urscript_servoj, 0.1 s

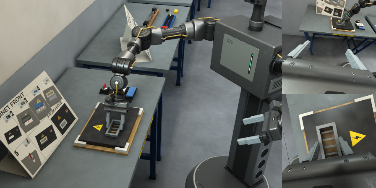R joints 89 24 -103 67 -50 4 -89, 716 -171 55, 34 33 -88, 70 -71 0, 57. L joints 50 79 -18 112 -64 26 -102, 500 386 318, 50 -70 -51, -82 -57 -2, 110. Torso joints 733. Base. Camera 1262 941 1050, -44 -71 -55, -85 53 -1
servoj([1.5522, 0.4265, -1.7919, 1.1688, -0.8659, 0.0733, -1.5574]) # right
rq_move(123) # right
servoj([0.8729, 1.3787, -0.3214, 1.9556, -1.1206, 0.4511, -1.7747]) # left
rq_move(0) # left
set_torso([0.733])
set_base([0.000, 0.000, 0.0000])

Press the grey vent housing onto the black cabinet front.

servoj([1.5416, 0.4223, -1.7951, 1.1592, -0.8565, 0.0713, -1.5635]) # right
rq_move(153) # right
servoj([0.8739, 1.3774, -0.3224, 1.9539, -1.1219, 0.4508, -1.7761]) # left
set_base([0.000, 0.000, 0.0006])
